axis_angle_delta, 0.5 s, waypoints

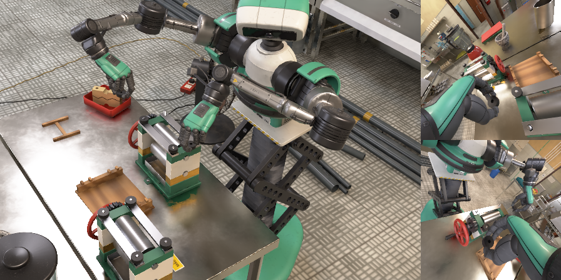R 527 -156 265, 1 0 -100, -54 84 0, 21, tips 15 29 123, 24 66 125, 6 64 125, -10 43 56, -22 42 51. L 460 141 235, 1 -1 -100, -97 -26 -1, 21, tips 16 -29 124, 24 -66 126, 7 -65 125, -10 -43 56, -22 -42 51. Base. Camera 1174 1072 1183, -50 -60 -62, -80 60 7

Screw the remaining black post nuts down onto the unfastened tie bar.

right position: -10.3 6.0 -2.0; rotation: -0.01 0.01 1.00 29.0; gripper: 0.6; thumb: 0.2 1.4 -0.4; index: -0.1 -0.8 -0.2; middle: 0.0 -0.6 -0.3; ring: 0.0 -0.1 0.1; little: 0.1 0.0 0.0
left position: -5.5 -5.8 -0.6; rotation: -0.01 0.03 1.00 28.7; gripper: 0.7; thumb: 0.2 -1.4 -0.4; index: -0.1 0.9 -0.2; middle: 0.0 0.6 -0.2; ring: 0.0 0.0 0.0; little: 0.1 0.1 0.1
base: 0.0 0.0 0.0
